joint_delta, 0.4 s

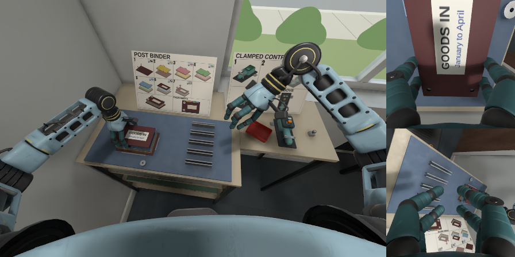R joints 45 53 -35 115 -77 96 124, 391 -147 274, -19 54 -82, -27 78 57, 19, tips 19 -18 131, 19 18 131, -19 18 131, -19 -18 131. L joints 41 50 -51 94 61 -89 22, 480 286 80, 0 0 -100, -98 19 0, 99, tips 19 58 131, 19 -58 132, -19 -58 131, -19 58 132. Torso joints 821. Base. Camera 124 -3 650, 54 -2 -84, -5 -100 0

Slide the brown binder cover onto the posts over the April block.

R501499499500500500501499t500500500i500500500m500500500r500500500 L499499499498496502501485t500481503i500529502m500532502r500471502 B500500500
